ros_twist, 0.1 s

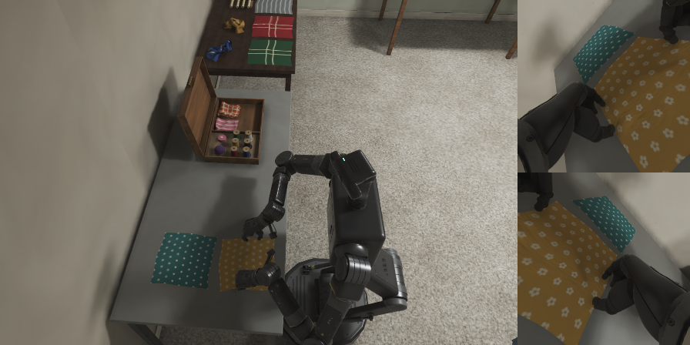R 396 -52 831, -2 0 -100, 98 18 -2, 26, tips 15 18 125, 15 75 125, 6 44 74, -10 40 66, -21 39 60. L 404 163 836, -1 1 -100, -98 21 1, 27, tips 15 -18 124, 15 -76 125, 6 -44 74, -10 -40 66, -21 -39 60. Base. Camera 286 742 2336, 6 -62 -78, -100 -7 -2

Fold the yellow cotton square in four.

right_twist: {linear: {x: 0.022, y: 0.004, z: -0.012}, angular: {x: 0.00, y: -0.04, z: 0.00}}
right_gripper: {position: 0.027}
right_thumb: {thumb_x: 0.000, thumb_y: 0.000, thumb_z: 0.000}
right_index: {index_x: 0.000, index_y: 0.000, index_z: 0.000}
right_middle: {middle_x: 0.000, middle_y: 0.000, middle_z: 0.000}
right_ring: {ring_x: 0.000, ring_y: 0.000, ring_z: 0.000}
right_little: {little_x: 0.000, little_y: 0.000, little_z: 0.000}
left_twist: {linear: {x: 0.002, y: -0.004, z: -0.016}, angular: {x: 0.02, y: -0.05, z: 0.06}}
left_gripper: {position: 0.026}
left_thumb: {thumb_x: 0.000, thumb_y: 0.000, thumb_z: 0.000}
left_index: {index_x: 0.000, index_y: 0.000, index_z: 0.000}
left_middle: {middle_x: 0.000, middle_y: 0.000, middle_z: 0.000}
left_ring: {ring_x: 0.000, ring_y: 0.000, ring_z: 0.000}
left_little: {little_x: 0.000, little_y: 0.000, little_z: 0.000}
cmd_vel: {linear: {x: 0.000, y: 0.000}, angular: {z: 0.00}}
